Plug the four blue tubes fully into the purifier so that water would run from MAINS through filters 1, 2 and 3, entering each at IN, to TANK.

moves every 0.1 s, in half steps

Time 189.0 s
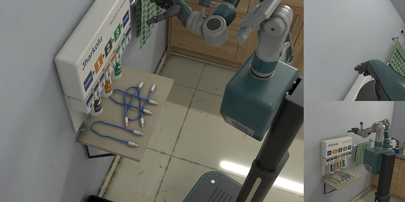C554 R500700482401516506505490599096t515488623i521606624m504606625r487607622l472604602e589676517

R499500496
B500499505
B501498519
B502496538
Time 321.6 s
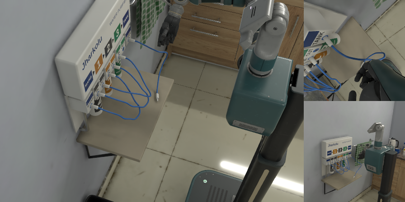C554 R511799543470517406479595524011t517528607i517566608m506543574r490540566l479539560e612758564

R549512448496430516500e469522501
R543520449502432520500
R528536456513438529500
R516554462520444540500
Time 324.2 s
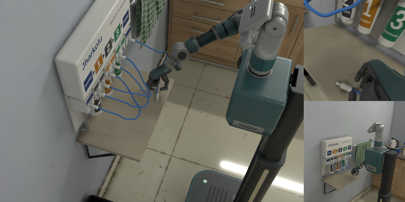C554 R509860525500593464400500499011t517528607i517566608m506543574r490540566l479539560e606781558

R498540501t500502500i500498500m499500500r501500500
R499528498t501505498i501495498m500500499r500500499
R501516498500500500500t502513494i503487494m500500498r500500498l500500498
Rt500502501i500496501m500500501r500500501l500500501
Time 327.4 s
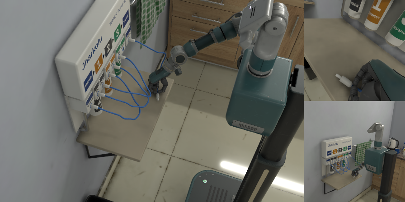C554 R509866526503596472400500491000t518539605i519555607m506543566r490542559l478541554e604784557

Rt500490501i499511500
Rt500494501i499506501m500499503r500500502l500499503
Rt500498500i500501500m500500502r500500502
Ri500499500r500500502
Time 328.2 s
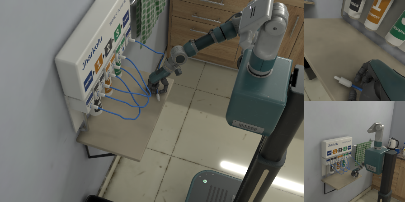C554 R509866526503596472400500491008t518530606i518564608m506543574r490541566l478539560e604784557

R501504496
R501506496
R503506495
hold
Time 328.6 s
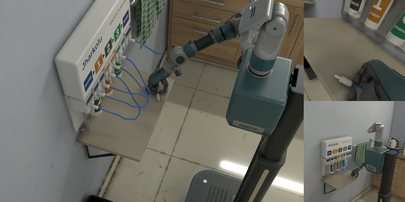C554 R509867526502596472400500491008t518531606i518564608m506543574r490541566l478539560e604784557

hold
hold
R501494498500496500500t499498501i499501500
R501488498498492499500
R499486498495484497500
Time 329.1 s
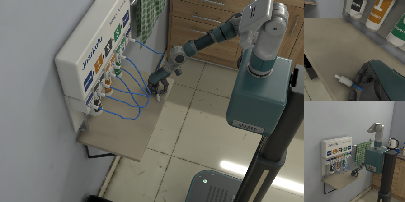C554 R509866526504596472401500488010t517529607i518564608m506543574r490541566l478539560e603784557

R499490496493476498500
R496496495491472498500e478508496
R498504494491476498500
R499508496494484500500
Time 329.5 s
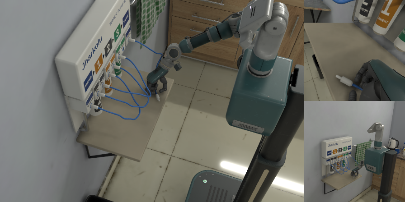C554 R509865525510594468404501471010t517529607i518565608m506543575r490541566l478539560e599785556

R501512498
R503510497
R501506498
R501506498
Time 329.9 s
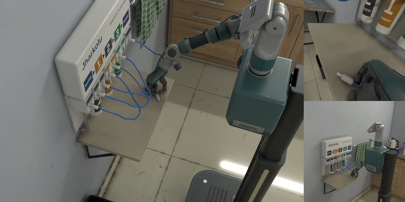C554 R509867525511594467405500468010t517529606i518565608m506543575r490541566l478539560e599787555

hold
Rt500500501
hold
hold
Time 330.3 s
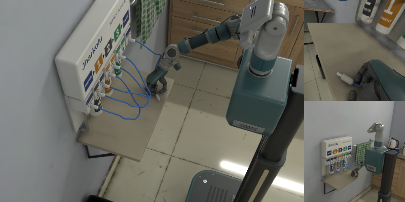C554 R509867525511594467405500468010t518529606i518565607m506543575r490541566l478539560e598787555

R500500494507502502500t500499501i500501501
R498494494516502505500
R496484493519500507500
R496476495519500507500
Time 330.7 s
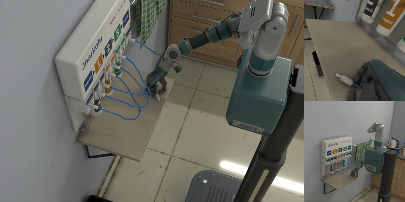C554 R508866525509596475405500468011t518528607i518565608m506543575r490541566l478539560e599785556

R499474496512500505500
R501478498
Ri500500499
hold
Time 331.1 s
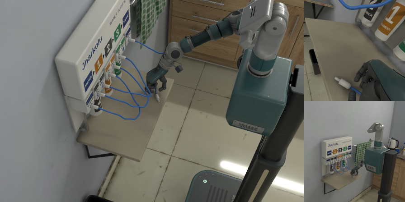C554 R508862525507598480405500469011t518528607i518565608m506543575r490541566l478539560e600782558

R501498498
hold
hold
hold
R499504496495492497500t500501499
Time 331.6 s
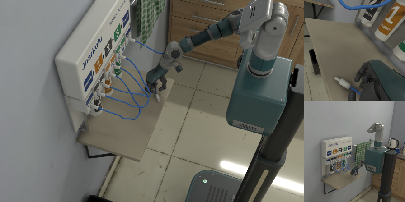C554 R508862525507598479405500468011t518528607i518565607m506543575r490541566l478539560e600782558

R497506497490482495500t500505498i500496499m500500499r500500499l500500499
R497510497491482497500t500502499i500498500m499500500r500499500l501500500
R496514495493488498500t500505499i501496499m500500499r500500499l501500499
R501518496496494499500t500500501i500499501m500500501r500500501l501500500
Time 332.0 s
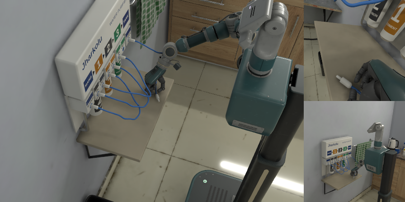C554 R507864525512596474409500458006t518532606i518563607m506543574r490540565l479539559e597786556

R501516496t500503499i500496499m500500499r500501500
R502512499t501509496i502490496m500500497r500500498l500500498
R501508498t500499500i500501500m500501500r500500501l500500501
Rm500500501l500500501
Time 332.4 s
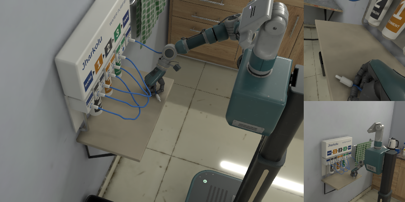C554 R507867525512596474409500458000t518536604i519558606m506544573r490540565l479539559e596787555

Rt499493503i498507503
Rt499497501i499503501m500500501
Rt500498502
Rt500498501
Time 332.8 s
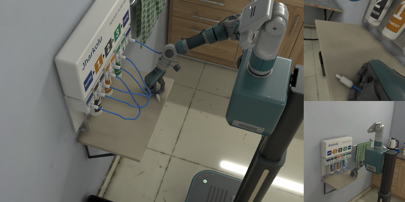C554 R507867525512596474409500458007t518532606i518563608m506544574r490540566l479539560e596787555

Rt500503501i501495501
R504504499t500504500i501495500
hold
Ri500495500
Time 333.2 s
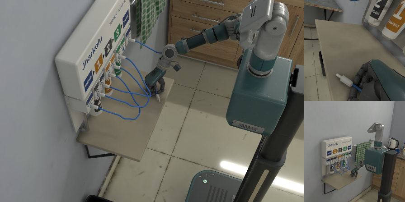C554 R507867525512596474409500458001t518535606i519559608m506544574r490540566l479539560e596787555

Ri500495500
Rt499501500
Rt499502500i500495500
Rt500503500i501495500
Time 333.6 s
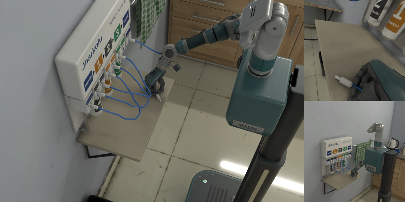C554 R507867525512596474409500458000t518536606i519555608m506544574r490540566l479539560e596787555

R503500497
R503496497t500501500i501495499
R503486497500502500500t501511494i502489493m500500499r500500498l500500499
R501474498500508500500t503523484i505479482m500500497r500500497l500500497
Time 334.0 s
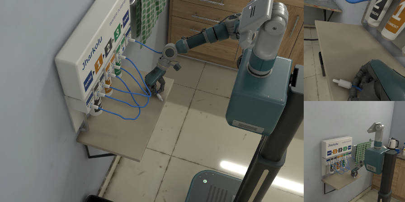C554 R507865525512596473409500459000t518537606i519552608m506544574r490540566l479539559e597787556

R501466498500514500500t504528479i506476477l501500497
R501468498500520500500t503523484i505479483m500500497r500500497
R501476498500518500500t502519489i504483488m500500497r500500497l501501497
R501486498500510500500t501515491i503485490m500500497
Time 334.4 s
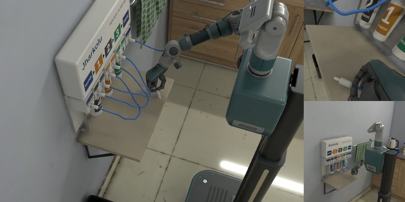C554 R507860525509596472405500470000t518538606i519552608m506544570r490540562l479540556e600783558

Rm500500497r500500497
Rt502516491m500500497r500500497l500500498
Rm500500497l500500498
R503490497500496500500m500500497r500501497l500500498e499492504
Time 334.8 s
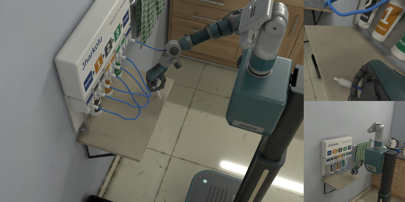C554 R507859525509596472405500470000t518538606i519552608m507544567r490540559l479540553e600782558

R506470494497486503500m500500497l500501498e502484508
R510446493494476506500m500500497
R518424490492470507500m500501498r499501498
R522416491490482503500t502517489i504483488l500501499
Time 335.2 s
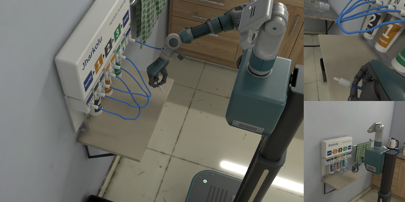C554 R510847524510595469411495455000t518538606i519552608m507545563r490542557l478541552e602778560

R522422491490514495500m500501499r500501499
R522436491490544488500t502521487i504481486r500501499
R523446493493560485500t502517489i504484488
R521450494493564483500t503521486i505480485
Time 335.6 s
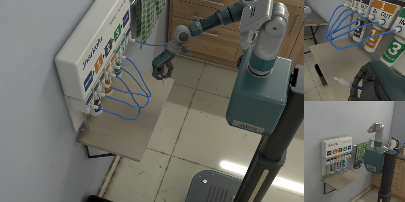C554 R515834522506592462401500485000t518538606i519552608m507545563r490543556l478542551e610767562

R517450493488566481500t503524483i505478482r500501500
R513450494480566477500t504527480i506476479
R506454498472562469500t505529477i507474475
R501458502464558465500t504527479i506475477
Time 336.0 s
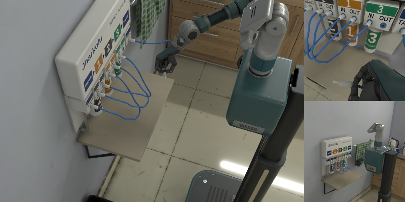C554 R516824522502584446406520528000t518540605i519551606m507545562r490543556l478542551e616758563

R497460503459554462500t503522484i505478483m500501498r499501498l500501499
R499458502457554463500t502518488i504482487l500501498
R499458502458554465500t502515491i503485490
R499460502460554464500t502514491i503485490l500499500
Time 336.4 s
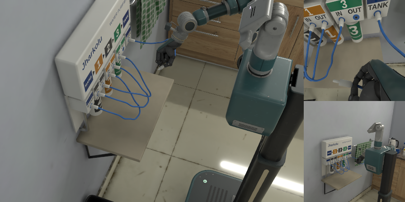C554 R516815522495564424431553549000t518540605i519551607m507546561r489544554l478543549e616757563

R495464504458554465500m500499501r500500501
R485468507457554469500
R469474514458554473500t502515491m500499502l501500501
R453482518458556477500
